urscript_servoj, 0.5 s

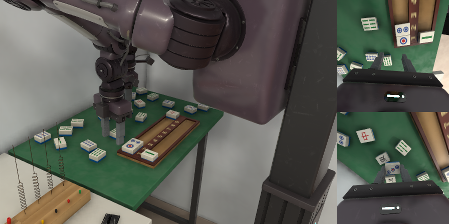R joints 93 19 -112 80 -69 6 84, 529 -88 67, 1 0 -100, -92 39 -1, 39. L joints 105 27 -126 116 -58 0 81, 385 107 66, -1 0 -100, -100 6 1, 52. Torso joints 742. Base. Camera -237 686 568, 53 -72 -44, -78 -62 6
servoj([1.6223, 0.3244, -1.9621, 1.3882, -1.2062, 0.1041, 1.4734]) # right
rq_move(165) # right
servoj([1.8362, 0.4688, -2.2060, 2.0226, -1.0077, 0.0056, 1.4181]) # left
rq_move(135) # left
set_torso([0.742])
set_base([0.000, 0.000, 0.0000])

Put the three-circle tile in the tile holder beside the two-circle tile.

servoj([1.6228, 0.2440, -1.9443, 1.7735, -1.2060, -0.0282, 1.4710]) # right
rq_move(186) # right
servoj([1.7890, 0.5099, -2.2247, 1.6312, -1.0111, 0.1512, 0.7640]) # left
set_torso([0.743])
set_base([0.000, 0.000, 0.0002])
